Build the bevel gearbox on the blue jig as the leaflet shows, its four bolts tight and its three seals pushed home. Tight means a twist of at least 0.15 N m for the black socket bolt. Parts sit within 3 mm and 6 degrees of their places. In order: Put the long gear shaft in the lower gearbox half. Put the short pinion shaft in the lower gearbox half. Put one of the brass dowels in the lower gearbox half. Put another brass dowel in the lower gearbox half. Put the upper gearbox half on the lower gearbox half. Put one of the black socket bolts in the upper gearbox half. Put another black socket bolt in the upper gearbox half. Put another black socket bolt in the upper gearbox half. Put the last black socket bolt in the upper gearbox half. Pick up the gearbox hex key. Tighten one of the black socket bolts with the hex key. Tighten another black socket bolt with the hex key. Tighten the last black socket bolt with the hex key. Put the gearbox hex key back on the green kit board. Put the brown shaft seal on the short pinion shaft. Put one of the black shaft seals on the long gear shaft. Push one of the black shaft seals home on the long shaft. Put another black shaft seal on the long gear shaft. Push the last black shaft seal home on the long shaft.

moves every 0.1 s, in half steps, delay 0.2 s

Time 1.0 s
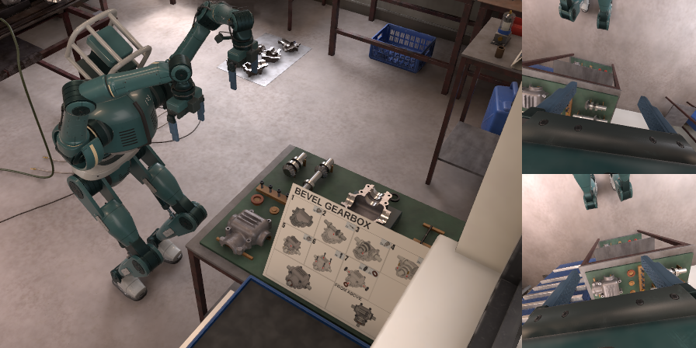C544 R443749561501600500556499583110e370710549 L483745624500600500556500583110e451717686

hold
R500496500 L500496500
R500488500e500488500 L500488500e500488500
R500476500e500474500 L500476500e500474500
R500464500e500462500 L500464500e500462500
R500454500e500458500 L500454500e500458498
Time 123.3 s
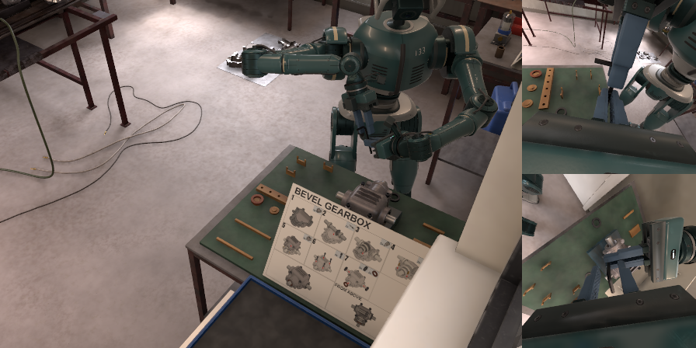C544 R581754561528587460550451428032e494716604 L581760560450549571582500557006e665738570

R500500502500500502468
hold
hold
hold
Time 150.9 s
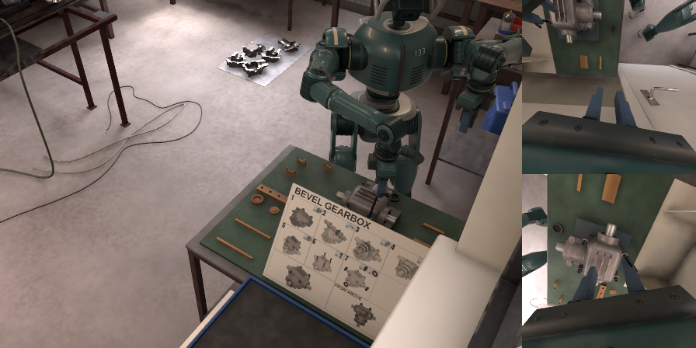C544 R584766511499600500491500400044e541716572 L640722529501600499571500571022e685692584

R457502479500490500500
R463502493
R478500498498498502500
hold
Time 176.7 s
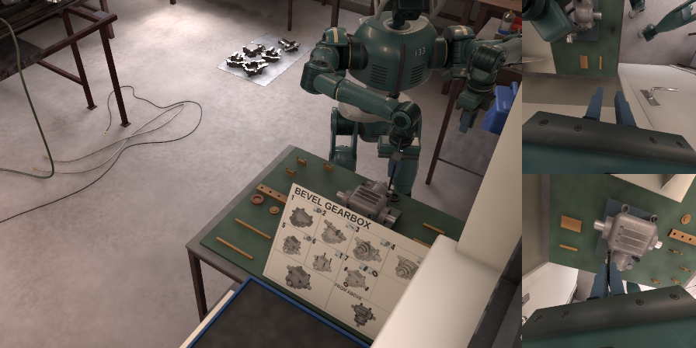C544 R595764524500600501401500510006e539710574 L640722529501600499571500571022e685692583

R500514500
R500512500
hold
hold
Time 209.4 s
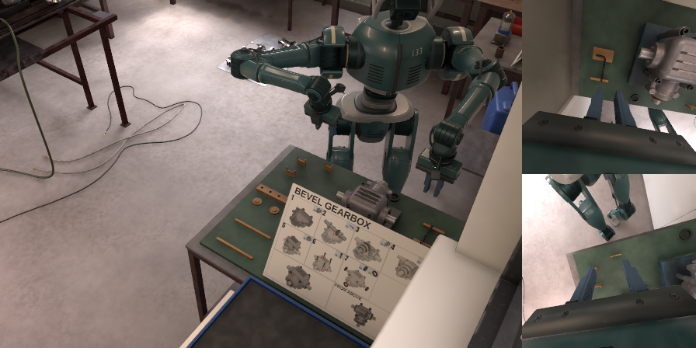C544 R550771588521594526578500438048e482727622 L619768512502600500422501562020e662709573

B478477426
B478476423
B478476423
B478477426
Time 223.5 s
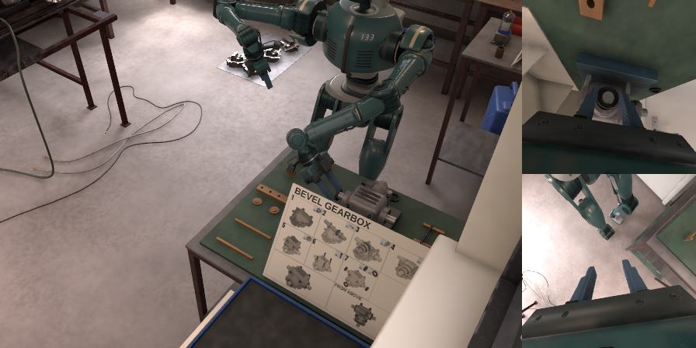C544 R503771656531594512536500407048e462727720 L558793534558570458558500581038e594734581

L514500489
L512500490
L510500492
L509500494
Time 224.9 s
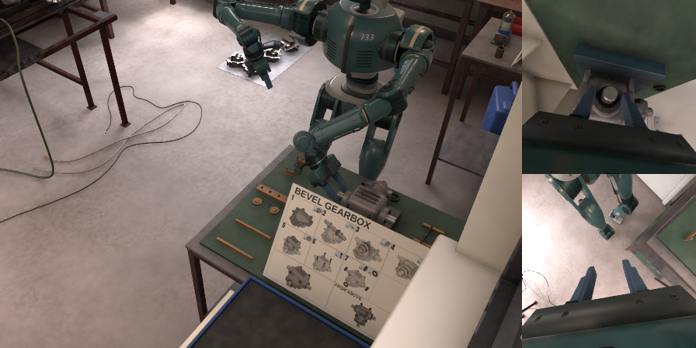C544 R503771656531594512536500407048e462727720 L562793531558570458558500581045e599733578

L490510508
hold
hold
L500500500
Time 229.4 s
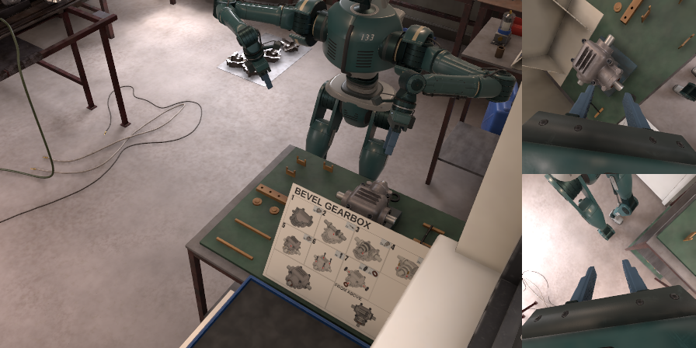C544 R503771656531594512536500407048e462727720 L597761548471588463510541591052e684728588

L527594507522494545500
L512598502524494545500
L502600500524496543500
L502598500524496541500
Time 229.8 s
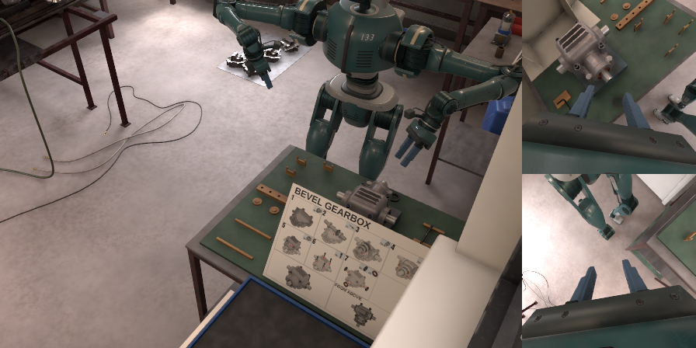C544 R503771656531594512536500407048e462727720 L608776552445579472493528596052e701735607

L502590498522496533500
L501582496517498526500
L500566498511498518500
L500536498
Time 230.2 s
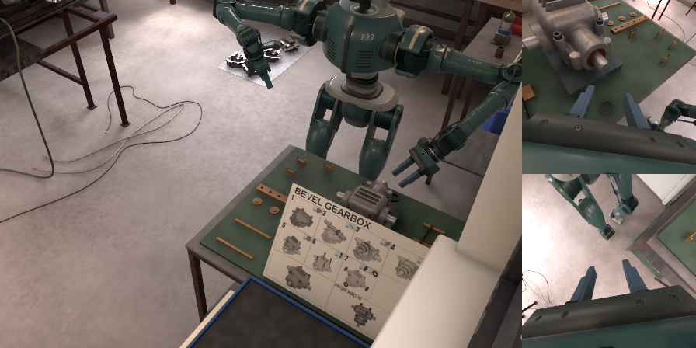C544 R503771656531594512536500407048e462727720 L608797552425564483484508598052e702736609

L500508500502500502500
hold
hold
hold
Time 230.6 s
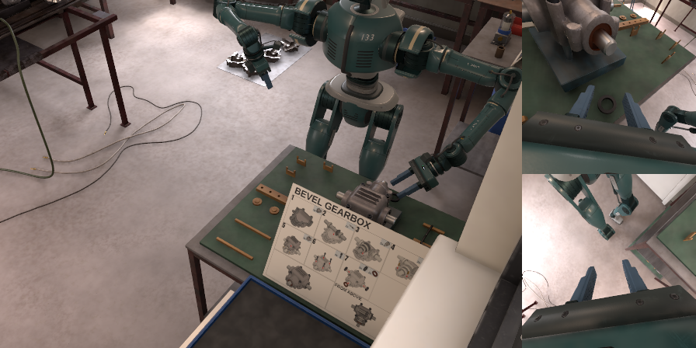C544 R503771656531594512536500407048e462727720 L608806551420558485483501599052e700737605

hold
hold
L500498502
hold
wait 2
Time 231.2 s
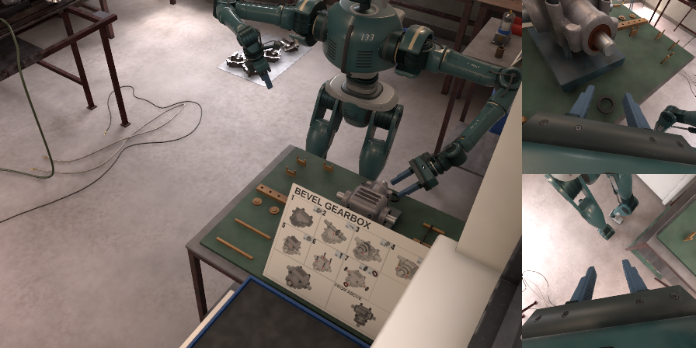C544 R503771656531594512536500407048e462727720 L608805552420558486483501599052e700737605

L500520502
L500538502
L500542502
L502532500
L502516500
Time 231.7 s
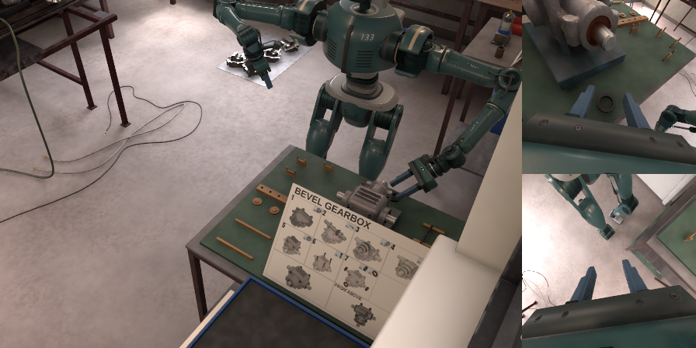C544 R503771656531594512536500407048e462727720 L608809552420558486483501599052e699737603

hold
hold
L500500500500500498460
L500500500500500498460
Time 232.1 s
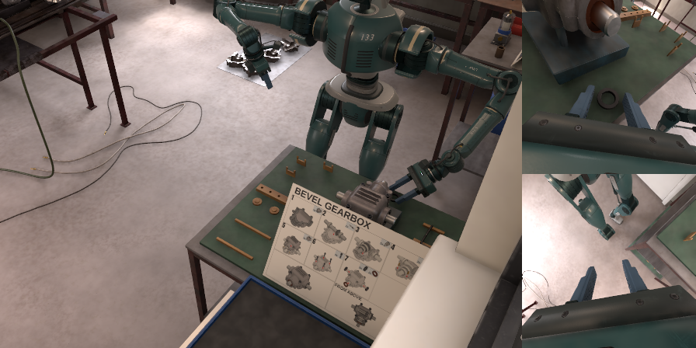C544 R503771656531594512536500407048e462727720 L608813552420558486483501599052e697737601

L500500500500500500460
L500500500500500500461
hold
hold
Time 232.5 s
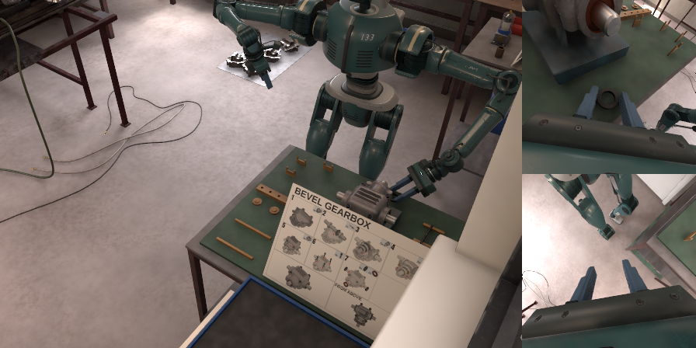C544 R503771656531594512536500407048e462727720 L608813552420559486483501599038e697737601

L498460498511490506500
L500420492526478511500
L506408479539468518500
L514420462547462521500
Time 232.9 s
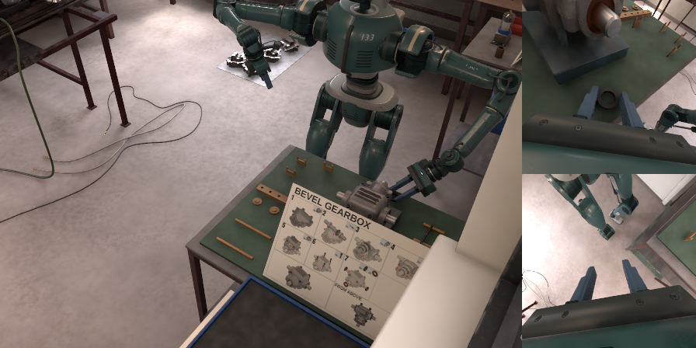C544 R503771656531594512536500407048e462727720 L608813552420559486483500599038e698737603

L520440441552460525500
L523460423554462525500
L521476412554462525500
L518486410554462525500
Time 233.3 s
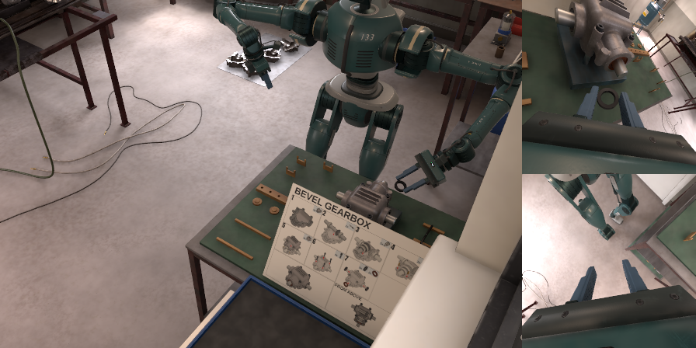C544 R503771656531594512536500407048e462727720 L611794544416551482460464584038e701736608

L509482414554464525500
L499468420556466527500
L486450434556468527500
L478442445556468527500
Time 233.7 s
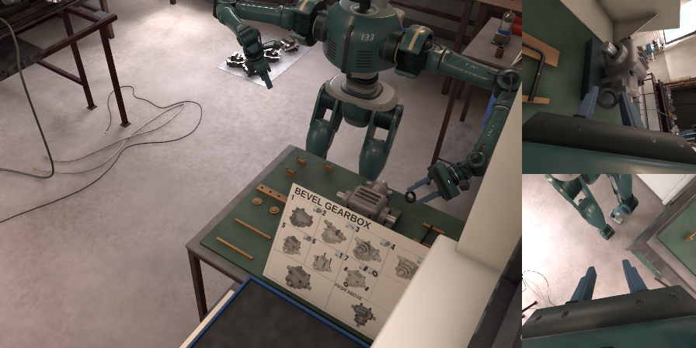C544 R503771656531594512536500407048e462727720 L615789526413543478452428550038e696736599

L468458447556470527500e468492465
L460488443555472529500e454494452
L460528445550476526500e441510448
L466558453541480520500
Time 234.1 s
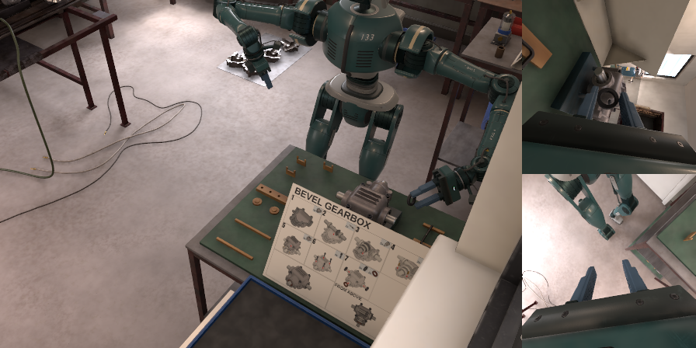C544 R503771656531594512536500407048e462726720 L611779513410535474463407505038e690736592

L474566464524488513500
L481556474
L489532486
hold
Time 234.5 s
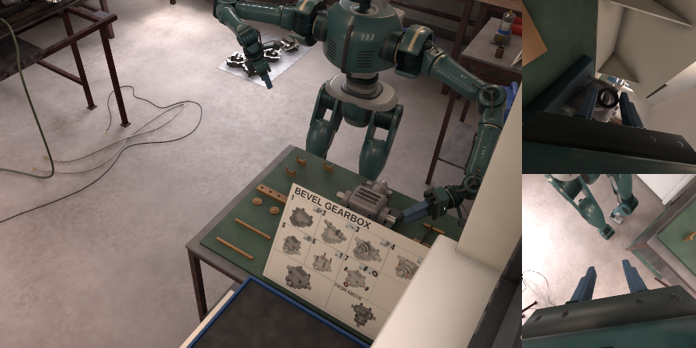C544 R503771656531594512536500407048e462727720 L603788503409529471479406473038e677740582

hold
hold
hold
hold
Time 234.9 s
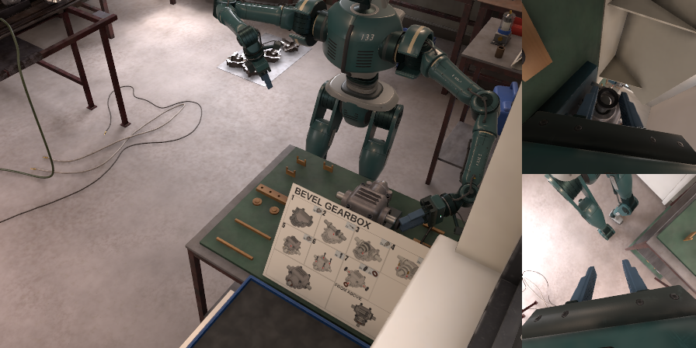C544 R503771656531594512536500407048e462727720 L602792501409528471479406473038e674742580

L493502507
L486504509500502500500
L486504509
L488502508
L486500509
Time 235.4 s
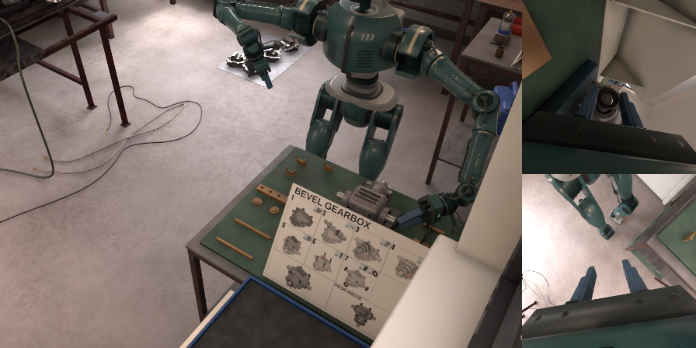C544 R503771656531594512536500407048e462727720 L600793502409529471479406473038e674742581

L484500511
L479500512
L472500517
L470500519
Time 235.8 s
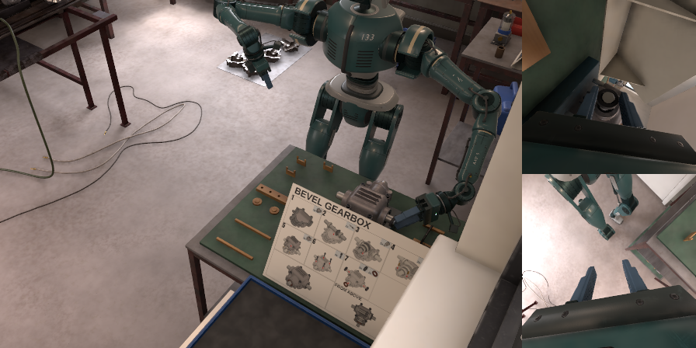C544 R503771656531594512536500407048e462727720 L598793504409529471479406473038e675742581

L470500517
L484500507
L487500506
L487500506
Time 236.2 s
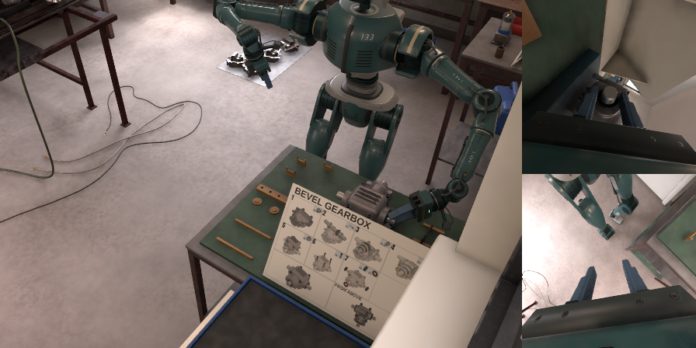C544 R503771656531594512536500407048e462727720 L594793507408529472479406473038e675742581

hold
hold
L494500501
L498500498
L498500500
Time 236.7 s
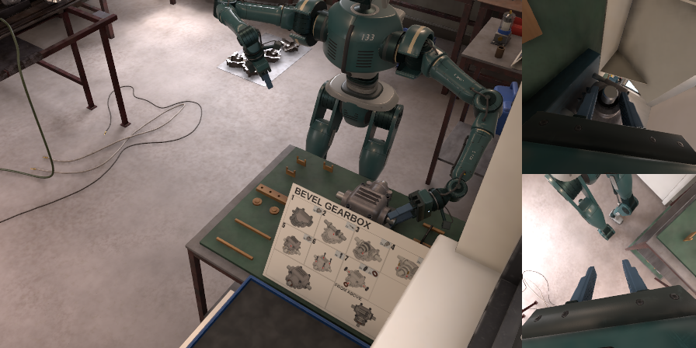C544 R503771656531594512536500407048e462727720 L594793507409528471479406473038e676742582

L496500501
L491498504
L489498506
hold
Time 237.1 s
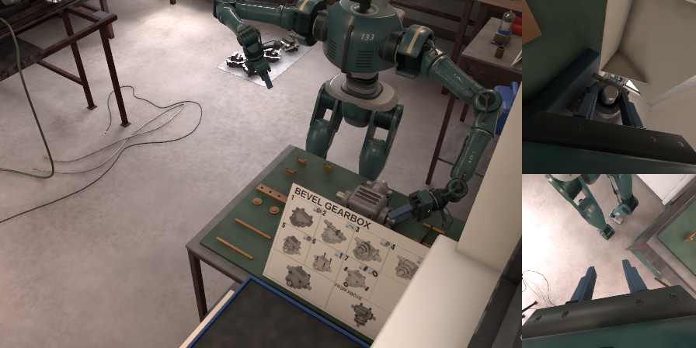C544 R503771656531594512536500407048e462727720 L594793507409528471479406473038e676742582

L489498506
hold
hold
L498500500500500500500
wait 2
L498500502
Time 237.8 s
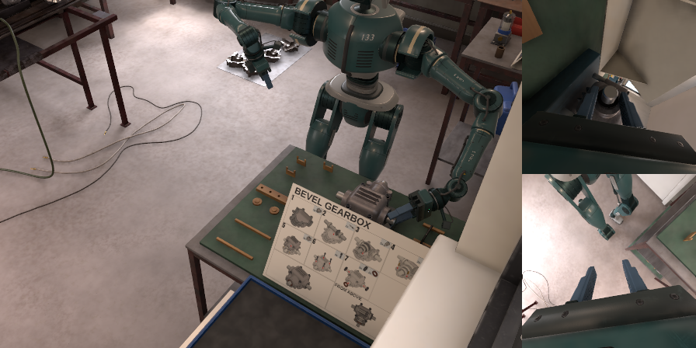C544 R503771656531594512536500407048e462727720 L594793507409528470480406473038e676742582

L500500500
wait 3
L500500500500500500510
L500500500500500500507
hold
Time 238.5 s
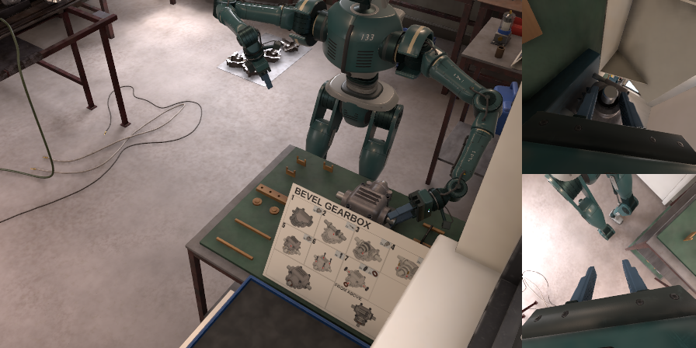C544 R503771656531594512536500407048e462727720 L594793507409529470479406473038e676742582

hold
L500500498
L503500494500502500500
L505500493
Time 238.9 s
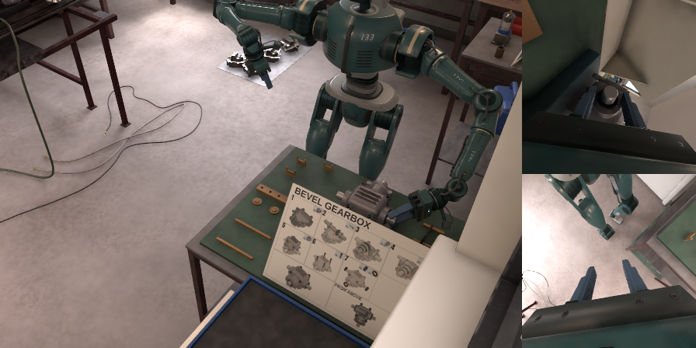C544 R503771656531594512536500407048e462727720 L594793507409529470479406473045e676742582

L506502491500502500500
L504502491
L501502494
hold
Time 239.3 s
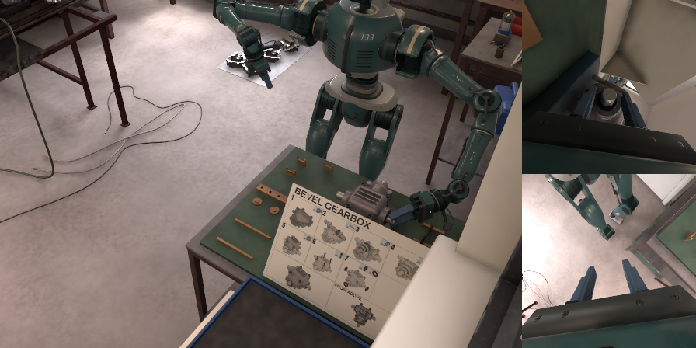C544 R503771656531594512536500407048e462727720 L595793506408528472479406473045e675742581

L498500500500500500482
hold
hold
hold
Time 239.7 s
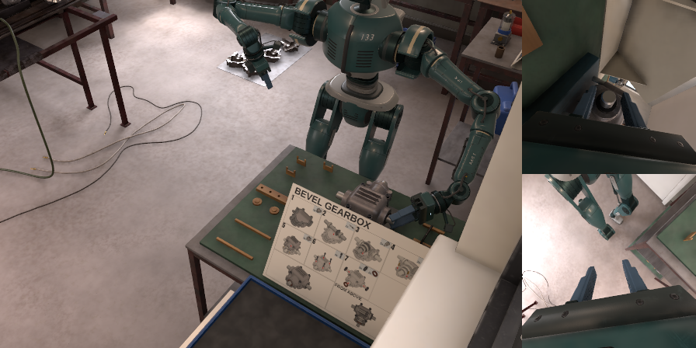C544 R503771656531594512536500407048e462727720 L595793505408528472479406473042e674743581

hold
L498500502
L493500505
L491500506
L491500506
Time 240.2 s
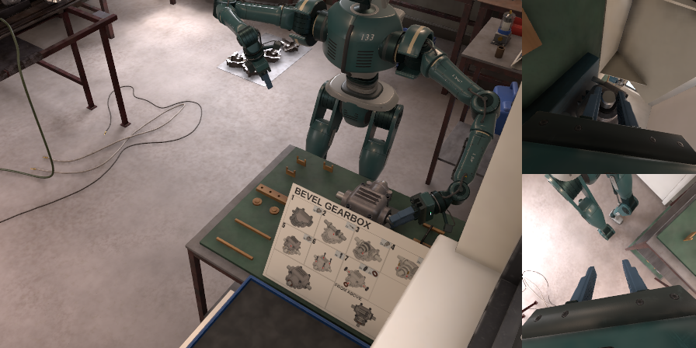C544 R503771656531594512536500407048e462727720 L595793505408529472479406473027e674743581

L493500507
L493500507
L490500510
L485502513
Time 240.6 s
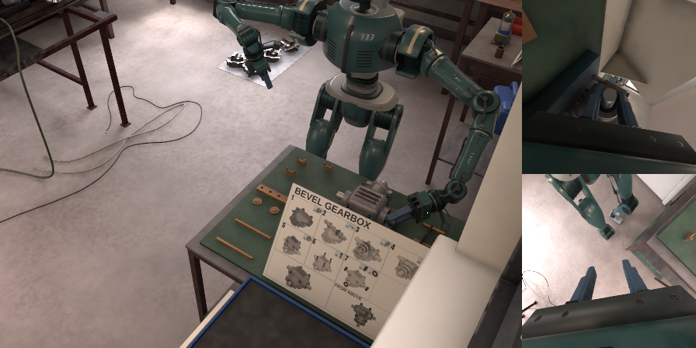C544 R503771656531594512536500407048e462727720 L593793506409529471479406473027e675743581

L483500513
hold
L483500513
hold
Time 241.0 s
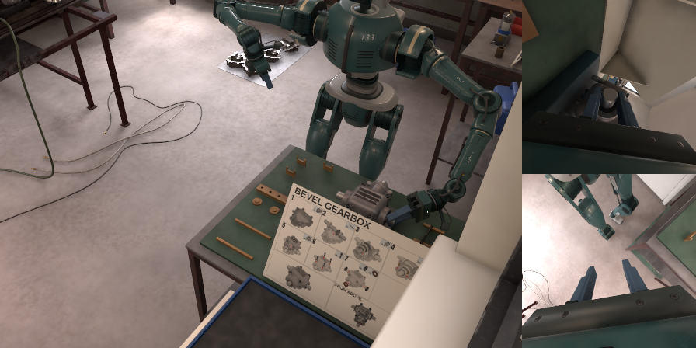C544 R503771656531594512536500407048e462727720 L593793506409529470480406473027e675743581

hold
L487500512
L493500507
L498500502
L505500497
L507500495
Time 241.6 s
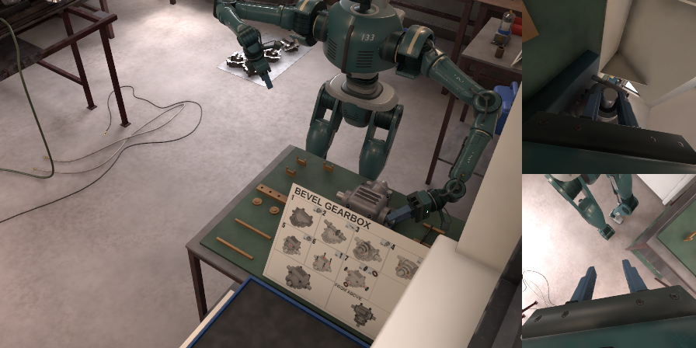C544 R503771656531594512536500407048e462727720 L593793506409528470480406473027e675743581

hold
hold
hold
L520490520
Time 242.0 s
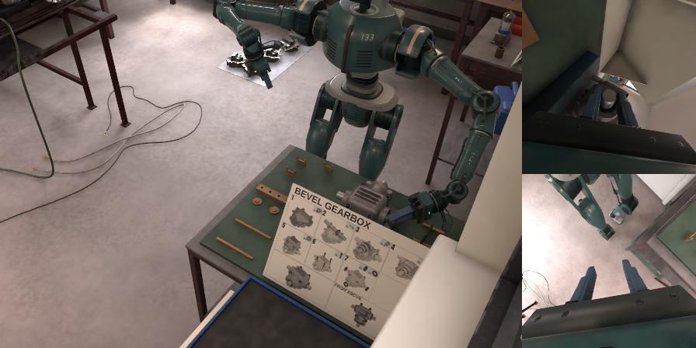C544 R503771656531594512536500407048e462727720 L594793506408528472479406473027e674743581

L535476539
L530448532
L510426512
L500416500
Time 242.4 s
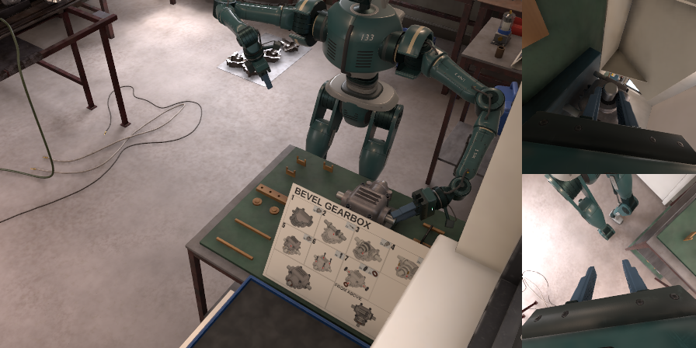C544 R503771656531594512536500407048e462727720 L598791510408529472479406473027e680741584

L500424498
L500450500
L500480500
hold
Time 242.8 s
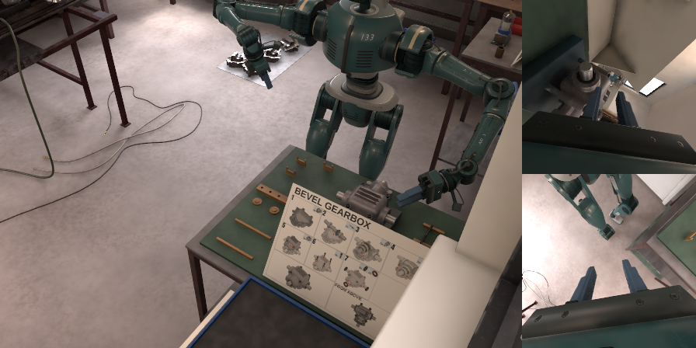C544 R503771656531594512536500407048e462727720 L599775511409529472479406473027e685736588

hold
hold
hold
hold
L498502500
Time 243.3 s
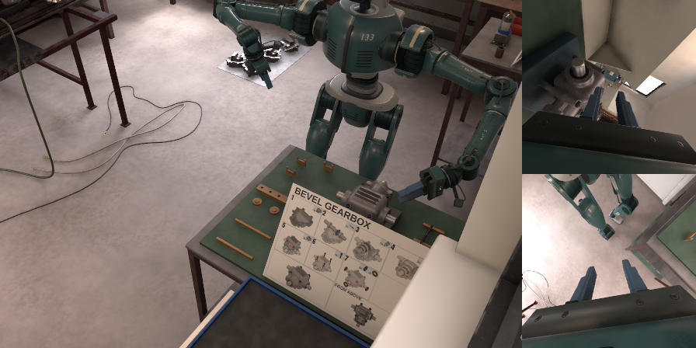C544 R503771656531594512536500407048e462727720 L599773511408529472479406473027e686735589

hold
hold
hold
hold
hold
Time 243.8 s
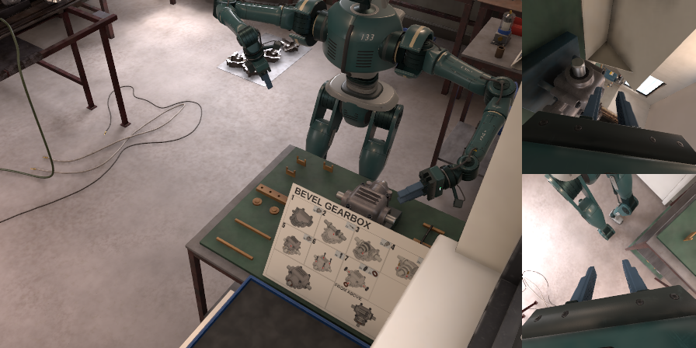C544 R503771656531594512536500407048e462727720 L599773511408529472479406473027e686735589

hold
hold
hold
hold
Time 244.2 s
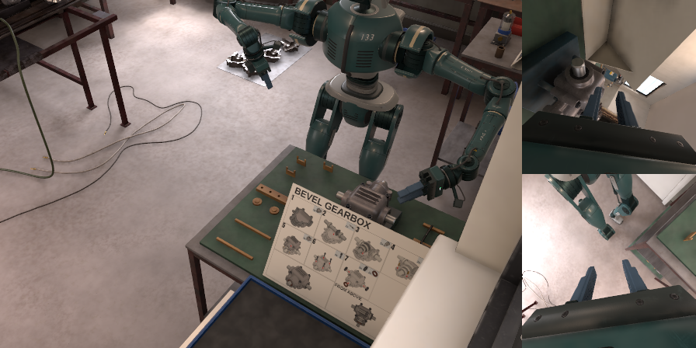C544 R503771656531594512536500407048e462727720 L599773511408529472479406473027e686735589

hold
hold
hold
hold
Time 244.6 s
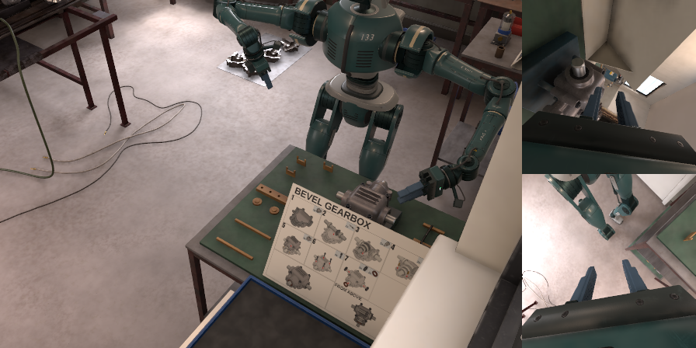C544 R503771656531594512536500407048e462727720 L599773511408529472479406473027e686735589

done
